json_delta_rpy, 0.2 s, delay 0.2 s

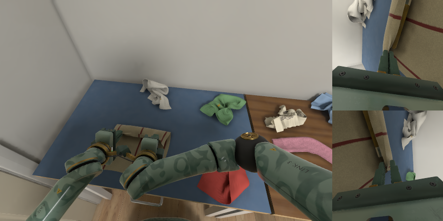R 415 42 827, 81 -13 -57, 56 -10 82, 14. L 440 186 826, 81 -14 -57, -57 9 -82, 2. Base. Head 0 52. Camera 147 0 1352, 62 0 -79, 0 -100 0

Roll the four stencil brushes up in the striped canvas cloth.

{"right": {"position": {"x": 0.5, "y": -0.8, "z": 1.0}}, "left": {"position": {"x": -0.2, "y": 0.4, "z": 0.5}, "grip": 0.03}}
